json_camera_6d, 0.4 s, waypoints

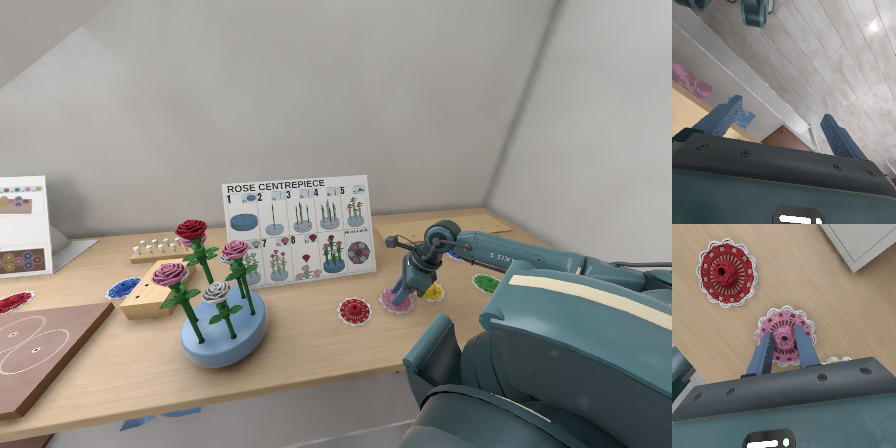R 160 188 589, -33 78 54, 26 -47 84, 30. L -453 294 66, 0 87 50, -73 34 -59, 110. Base. Head -43 30. Camera 477, 0 -87 -50
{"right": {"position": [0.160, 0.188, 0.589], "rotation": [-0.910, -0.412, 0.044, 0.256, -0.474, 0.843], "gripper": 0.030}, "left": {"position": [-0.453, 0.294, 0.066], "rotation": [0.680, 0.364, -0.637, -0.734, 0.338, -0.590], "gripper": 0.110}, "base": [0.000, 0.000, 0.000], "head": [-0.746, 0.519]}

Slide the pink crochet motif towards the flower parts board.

{"right": {"position": [0.198, 0.120, 0.694], "rotation": [-0.910, -0.412, 0.040, 0.254, -0.479, 0.840], "gripper": 0.015}, "left": {"position": [-0.453, 0.294, 0.066], "rotation": [0.680, 0.364, -0.637, -0.734, 0.338, -0.590], "gripper": 0.110}, "base": [0.000, 0.000, 0.000], "head": [-0.745, 0.520]}
